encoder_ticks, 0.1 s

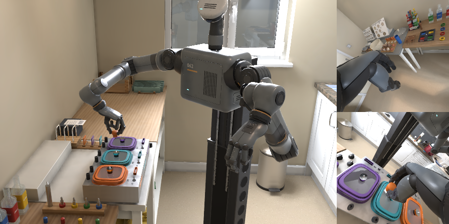R joints 6 75 -15 116 109 -97 -100, 365 -327 1065, -1 -1 -100, -68 73 0, 21, tips 17 28 123, 25 66 125, 6 66 124, -14 42 56. L joints 6 37 29 130 46 -106 7, 455 436 1240, 0 -1 -100, -100 -1 0, 36, tips 17 -20 124, 26 -73 124, 6 -73 124, -13 -40 67. Torso joints 844. Base. Camera 1254 956 1767, -65 -67 -36, -72 69 1
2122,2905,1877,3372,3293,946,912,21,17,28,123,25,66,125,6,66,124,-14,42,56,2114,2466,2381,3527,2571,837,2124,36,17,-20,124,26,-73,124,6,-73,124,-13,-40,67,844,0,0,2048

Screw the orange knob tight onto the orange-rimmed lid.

2242,2820,1803,3331,3258,922,974,6,20,52,115,24,53,120,6,54,119,-13,43,56,2114,2466,2382,3527,2572,837,2124,37,16,-21,124,26,-73,124,6,-74,124,-13,-40,67,844,0,0,2048
